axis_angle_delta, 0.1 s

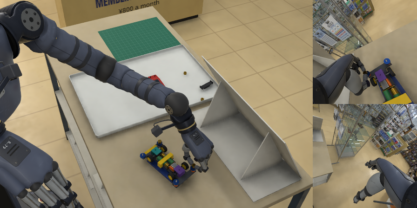R 472 -189 468, 0 0 -100, 100 0 0, 96, tips 15 -12 123, 21 106 124, 4 106 125, -13 107 122, -28 104 102. L 604 266 48, 0 0 -100, -93 36 0, 2, tips 18 -34 106, 18 -58 108, 6 -44 67, -10 -42 60, -21 -40 54. Base. Camera 789 -417 1010, -30 65 -70, 91 42 0

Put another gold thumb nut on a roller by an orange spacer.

right position: 0.0 0.0 0.0; thumb: 0.0 0.0 0.0
left position: 0.0 0.0 0.0; gripper: 0.0; thumb: 0.0 -0.1 -0.1; index: 0.0 0.2 -0.1; middle: 0.0 0.0 0.0; ring: 0.0 0.0 0.0; little: 0.1 0.0 0.0
base: 0.0 0.0 0.0
